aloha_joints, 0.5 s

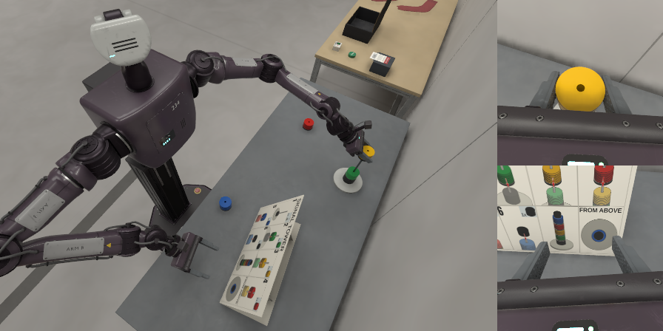R joints 93 91 -141 136 12 -30 -110, 436 -238 991, 78 24 -58, 29 -96 0, 85. L joints 61 57 -66 70 -27 -28 -88, 740 458 1036, 78 22 -58, 27 -96 0, 54. Torso joints 814. Base. Camera 635 -356 1937, -27 46 -85, 84 54 3
[1.063, 0.990, -1.150, 1.222, -0.468, -0.495, -1.528, 0.49, 1.625, 1.597, -2.465, 2.369, 0.218, -0.525, -1.925, 0.77, 0.814, 0.000, 0.000, 0.000]

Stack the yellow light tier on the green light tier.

[1.007, 0.935, -1.191, 1.132, -0.354, -0.454, -1.564, 0.44, 1.628, 1.586, -2.462, 2.363, 0.211, -0.529, -1.912, 0.77, 0.814, 0.000, 0.000, 0.000]
